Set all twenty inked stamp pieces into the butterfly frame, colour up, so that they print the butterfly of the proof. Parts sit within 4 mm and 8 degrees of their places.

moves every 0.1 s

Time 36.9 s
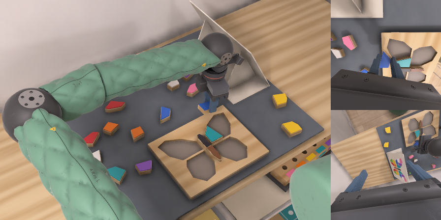C548 R588667504500600500411500454110e694608433 L534754477500600501539501408027e432679405

L536502457499479499500
L525505469499486500500
L513507484499492500500
L506509493
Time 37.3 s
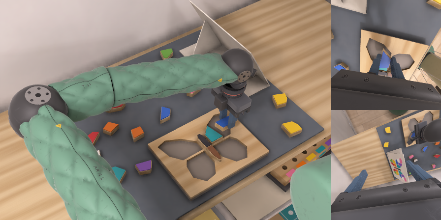C548 R588667504500600500411500454110e693608433 L543756467500600500555500417027e435678407

L501508498
L500505498
L499502499
hold
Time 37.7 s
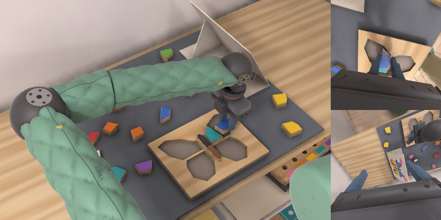C548 R588667504500600500411500454110e693608433 L543759466500600499555500416027e435680407

hold
L500498499
hold
L500499498
L500501498501501500500
L499503498
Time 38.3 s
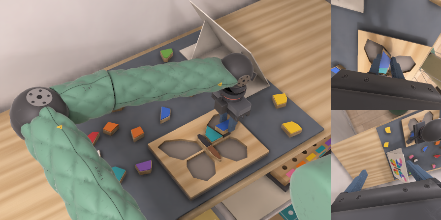C548 R588667504500600500411500454110e694608433 L544760466500600500554500416027e435680407

L499503499
L499503498
L499504498
L499504498
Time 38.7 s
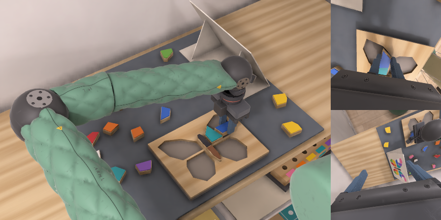C548 R588667504500600500411500454110e694608433 L543762466500600500554500416027e435681407

L500504498
L500504498
L501504498
L501502498
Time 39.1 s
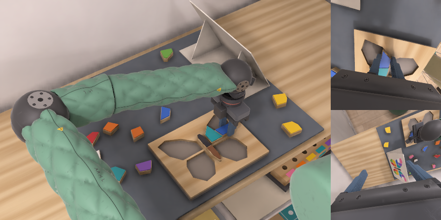C548 R588667504500600500411500454110e694608433 L543764466500600500554500416027e435683407

L501501497
hold
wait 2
L500499498500500500510
L500499498500500500505
